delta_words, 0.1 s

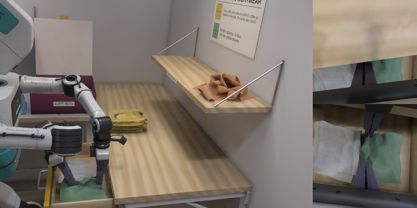R -273 776 1041, 36 93 9, 25 0 -97, 3. L -167 779 1070, -3 100 -1, 26 -1 -97, 3. Base. Camera 1504, 3 36 93, 100 -9 0

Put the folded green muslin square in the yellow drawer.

R left 1 up 2 away 1 tipaway 0 close 1 L up 3 open 1 B500500500
